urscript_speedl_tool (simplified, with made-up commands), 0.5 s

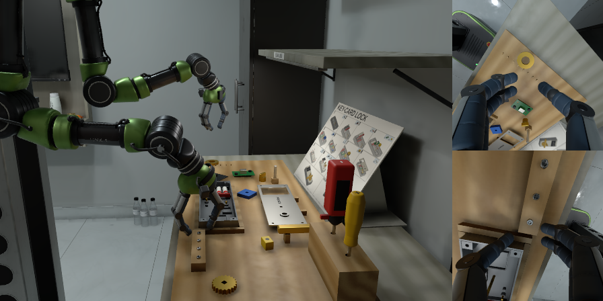R -68 419 833, 0 100 0, -93 0 -36, 41, tips 0 -30 145, 12 28 146, -12 28 146. L -45 298 1414, -1 100 0, 79 1 62, 31, tips 0 25 146, 12 -23 147, -12 -23 147. Base. Camera 465, 0 27 96, 100 0 0

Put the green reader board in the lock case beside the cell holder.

right: speedl(in_tool([-0.028, -0.010, 0.002, 0.00, 0.00, 0.00]), a=5)
right: rq_move(171)
right: set_thumb([0.000, 0.000, 0.000])
right: set_index([0.000, 0.000, 0.000])
right: set_middle([0.000, 0.000, 0.000])
left: speedl(in_tool([-0.002, -0.002, -0.001, 0.00, 0.00, 0.00]), a=5)
left: rq_move(192)
left: set_thumb([0.000, 0.000, 0.000])
left: set_index([0.000, 0.000, 0.000])
left: set_middle([0.000, 0.000, 0.000])
set_base([0.000, 0.000, -0.002])
